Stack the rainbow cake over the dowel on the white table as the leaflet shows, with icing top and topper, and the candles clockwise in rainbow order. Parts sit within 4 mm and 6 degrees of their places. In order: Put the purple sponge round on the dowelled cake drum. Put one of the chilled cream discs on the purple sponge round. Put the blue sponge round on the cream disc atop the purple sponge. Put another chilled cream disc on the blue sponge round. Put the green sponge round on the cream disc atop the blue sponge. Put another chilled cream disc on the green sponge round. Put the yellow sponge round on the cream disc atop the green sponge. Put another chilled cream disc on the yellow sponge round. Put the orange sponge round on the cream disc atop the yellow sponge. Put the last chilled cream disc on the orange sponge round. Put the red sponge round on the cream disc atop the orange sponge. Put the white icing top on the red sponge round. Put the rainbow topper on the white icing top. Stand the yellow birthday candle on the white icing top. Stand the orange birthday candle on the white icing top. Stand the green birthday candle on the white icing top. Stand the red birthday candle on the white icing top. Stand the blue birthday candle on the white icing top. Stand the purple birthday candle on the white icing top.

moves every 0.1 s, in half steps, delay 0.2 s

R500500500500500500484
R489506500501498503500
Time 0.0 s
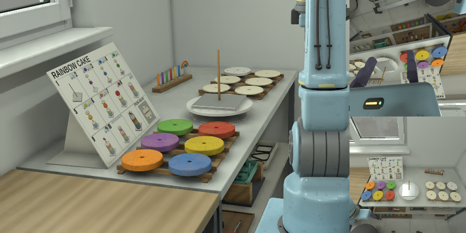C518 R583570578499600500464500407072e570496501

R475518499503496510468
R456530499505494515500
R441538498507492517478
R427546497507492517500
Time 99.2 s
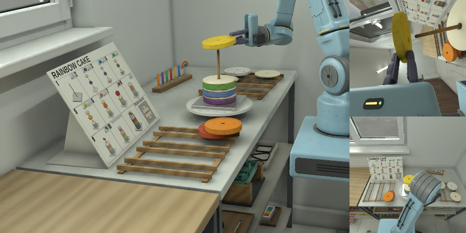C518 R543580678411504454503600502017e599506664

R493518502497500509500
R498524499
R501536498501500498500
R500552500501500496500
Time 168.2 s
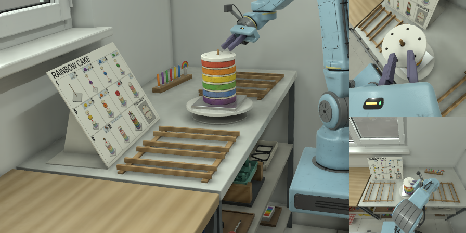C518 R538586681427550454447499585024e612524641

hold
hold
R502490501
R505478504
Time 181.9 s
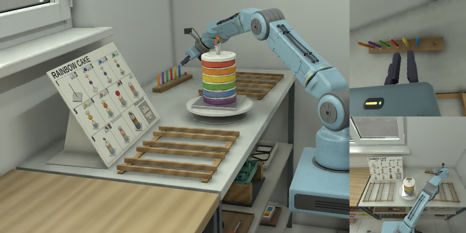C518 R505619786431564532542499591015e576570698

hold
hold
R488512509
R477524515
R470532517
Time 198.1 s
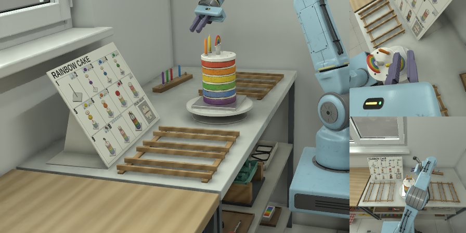C518 R509571693441561447429491570015e595532661

R465550615495548509500
R472560613494546506500
R479564610492544504500
R484570613493544502500
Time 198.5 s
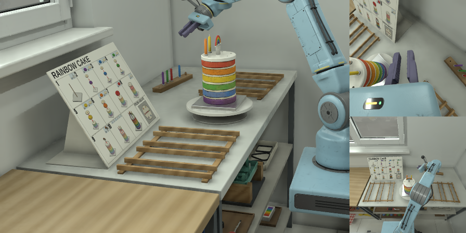C518 R501582721421554472462492592015e589538670

R489572611495544502500
R493572606495544502500e484538545
R498576606495542502500
R502578605495542502500
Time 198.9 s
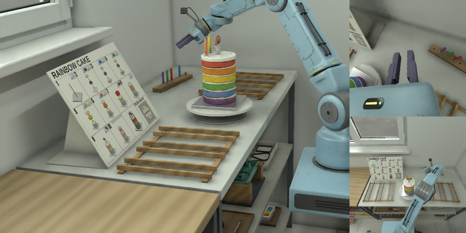C518 R499598745415552496493496600015e585547680

R503580603497542503500
R503574592499540502500
R500564577499534502500
R496550558499528502500
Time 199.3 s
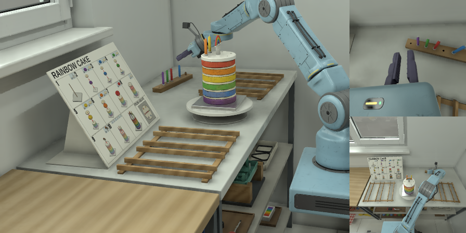C518 R499614766416551520522499597015e580557689

R496536541499522502500
R497518520499514502500
hold
hold
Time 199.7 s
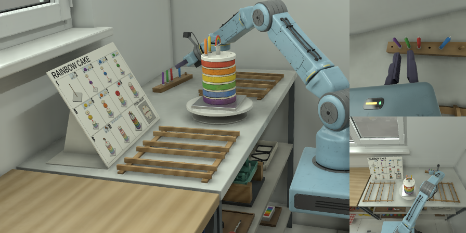C518 R498620774419550531535500594015e577562692

R485512505
R471522511
R461528514
R463522514
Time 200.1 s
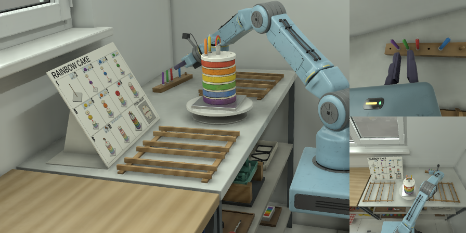C518 R495623775419550531535500594015e574565694

R467522514
R473518509
R482510504
R489506500
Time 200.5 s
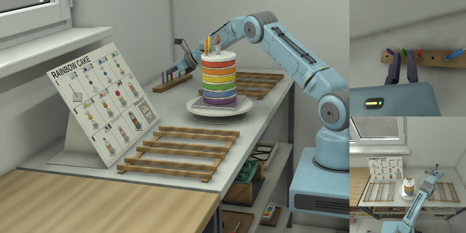C518 R488627777419550531535500594015e569573696

hold
R498500499
hold
R500500500500500500493
hold
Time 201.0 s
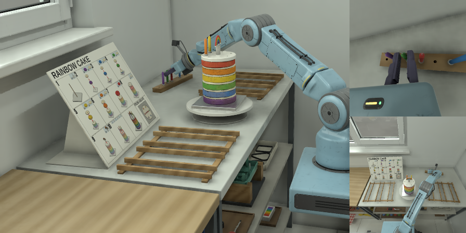C518 R486628777419550531535500594015e568574696

hold
hold
R500500500500500500497
hold
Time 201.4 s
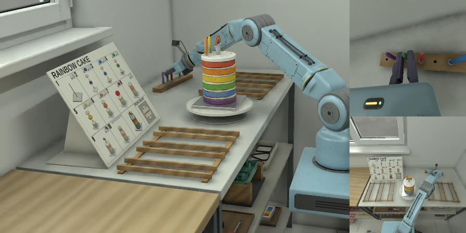C518 R486628777419550531535500594008e568574696

hold
R500494500
R500486500
R500476500
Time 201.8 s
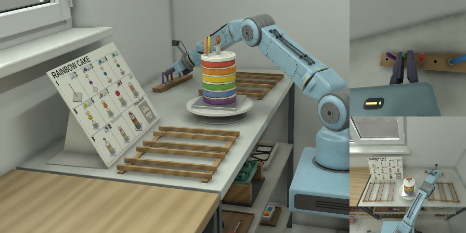C518 R486627777419550531535500594008e568574696

R501470498
R513460488501494498500
R525448473499486497500
R539438452497480497500
